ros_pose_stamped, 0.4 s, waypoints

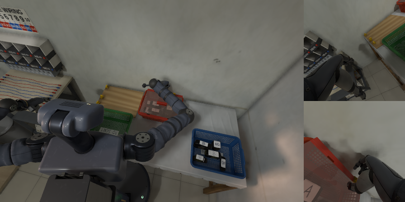R 613 -384 890, -9 -42 -90, 96 -29 4, 28, tips 15 17 124, 16 77 125, 7 44 73, -10 39 64, -21 39 58. L 360 411 992, 0 0 -100, -98 20 0, 96, tips 15 12 123, 21 -106 124, 4 -106 125, -13 -107 122, -28 -104 102. Base. Camera -150 -250 1780, 60 -2 -80, -1 -100 2
right_pose: {position: {x: 0.6126, y: -0.3845, z: 0.8896}, orientation: {x: 0.785, y: 0.580, z: -0.165, w: 0.145}}
right_gripper: {position: 0.0280}
right_thumb: {thumb_x: 0.0152, thumb_y: 0.0171, thumb_z: 0.1241}
right_index: {index_x: 0.0156, index_y: 0.0766, index_z: 0.1251}
right_middle: {middle_x: 0.0066, middle_y: 0.0437, middle_z: 0.0732}
right_ring: {ring_x: -0.0096, ring_y: 0.0389, ring_z: 0.0635}
right_little: {little_x: -0.0214, little_y: 0.0390, little_z: 0.0581}
left_pose: {position: {x: 0.3600, y: 0.4114, z: 0.9921}, orientation: {x: 0.632, y: -0.775, z: 0.001, w: 0.001}}
left_gripper: {position: 0.0960}
left_thumb: {thumb_x: 0.0150, thumb_y: 0.0120, thumb_z: 0.1231}
left_index: {index_x: 0.0211, index_y: -0.1057, index_z: 0.1242}
left_middle: {middle_x: 0.0040, middle_y: -0.1062, middle_z: 0.1253}
left_ring: {ring_x: -0.0125, ring_y: -0.1069, ring_z: 0.1215}
left_little: {little_x: -0.0281, little_y: -0.1044, little_z: 0.1022}
base: {forward: 0.0000, left: 0.0000, turn_left: 0.000}

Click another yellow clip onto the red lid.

right_pose: {position: {x: 0.6159, y: -0.2332, z: 0.8892}, orientation: {x: 0.823, y: 0.562, z: -0.062, w: 0.056}}
right_gripper: {position: 0.0278}
right_thumb: {thumb_x: 0.0152, thumb_y: 0.0174, thumb_z: 0.1241}
right_index: {index_x: 0.0156, index_y: 0.0768, index_z: 0.1252}
right_middle: {middle_x: 0.0067, middle_y: 0.0436, middle_z: 0.0745}
right_ring: {ring_x: -0.0096, ring_y: 0.0401, ring_z: 0.0651}
right_little: {little_x: -0.0212, little_y: 0.0391, little_z: 0.0596}
left_pose: {position: {x: 0.3599, y: 0.4114, z: 0.9920}, orientation: {x: 0.631, y: -0.775, z: 0.001, w: 0.001}}
base: {forward: 0.0002, left: -0.0001, turn_left: 0.000}
